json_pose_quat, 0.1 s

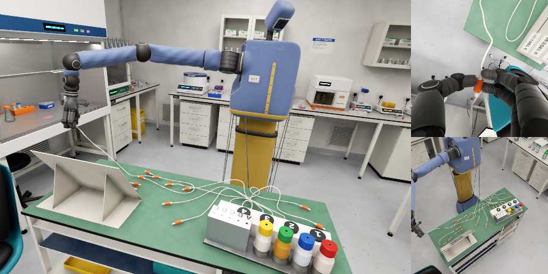R 658 -993 240, 11 -6 -99, 90 43 7, 6, tips 0 -16 158, 15 12 160, -15 14 160. Base. Camera 1572 49 718, -89 -25 -38, -29 95 6
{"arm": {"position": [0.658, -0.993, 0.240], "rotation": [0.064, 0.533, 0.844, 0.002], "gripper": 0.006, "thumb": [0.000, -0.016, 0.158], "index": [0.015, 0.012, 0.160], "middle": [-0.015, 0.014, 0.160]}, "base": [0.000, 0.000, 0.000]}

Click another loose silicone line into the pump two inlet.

{"arm": {"position": [0.663, -0.953, 0.285], "rotation": [0.066, 0.466, 0.882, 0.033], "gripper": 0.000, "thumb": [0.000, 0.000, 0.148], "index": [0.015, -0.001, 0.152], "middle": [-0.015, 0.000, 0.153]}}
